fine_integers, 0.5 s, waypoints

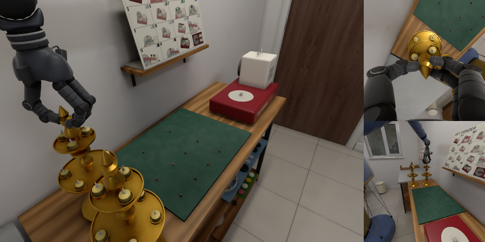R 879 19 1111, 0 0 -100, -90 -44 0, 19, tips 0 -22 158, 15 19 159, -15 21 160. Base. Camera 421 186 1373, 47 -67 -57, -84 -55 -5
87903,1870,111084,-26620,16634,39,1897,0,-2158,15779,1517,1921,15927,-1517,2057,15988,0,0,0

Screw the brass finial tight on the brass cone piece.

87838,1915,111011,-15233,27463,59,405,0,-1777,15582,1517,1647,15822,-1517,1653,15832,4,5,8
